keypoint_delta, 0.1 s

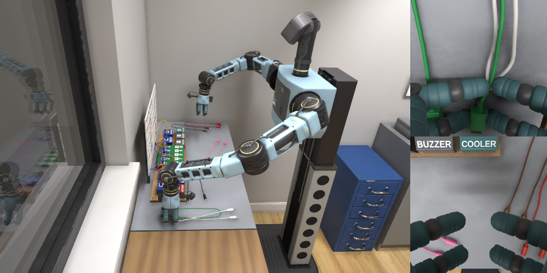R 0 719 1554, -12 99 -1, -6 0 100, 20, tips 19 -18 109, 19 18 109, -19 18 109, -19 -18 109. L -101 862 883, 0 100 0, 6 0 -100, 1, tips 19 18 107, 19 0 106, -19 -14 108, -19 14 108. Base. Camera 854, 2 48 88, 100 -4 0

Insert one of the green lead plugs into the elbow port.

R499500500500501504500501495t500500500i500500500m500500500r500500500 L500492500500500504500500495t500498499i500501498m500507497r500494497 B500500500
